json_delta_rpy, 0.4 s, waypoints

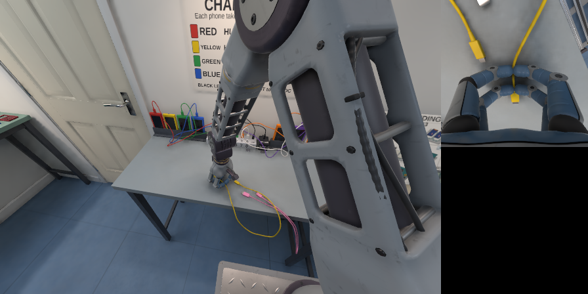R 661 257 851, 1 0 -100, -76 65 0, 0, tips 19 -9 131, 18 6 131, -18 7 131, -18 -9 130. Base. Head 9 42. Camera 282 203 1415, 73 11 -67, 15 -99 0

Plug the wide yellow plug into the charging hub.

{"arm": {"position": {"x": 49.8, "y": 7.2, "z": 46.5}, "rotation": {"roll": -10.1, "pitch": -5.0, "yaw": 20.8}, "thumb": {"thumb_x": 0.0, "thumb_y": 4.3, "thumb_z": -2.6}, "index": {"index_x": 0.0, "index_y": -6.1, "index_z": -3.6}, "middle": {"middle_x": 0.0, "middle_y": -5.4, "middle_z": -2.9}, "ring": {"ring_x": 0.0, "ring_y": 5.4, "ring_z": -2.9}}, "base": {"forward": 0.0, "left": 0.2, "turn_left": 0.0}, "head": {"pan": -0.1, "tilt": 0.0}}
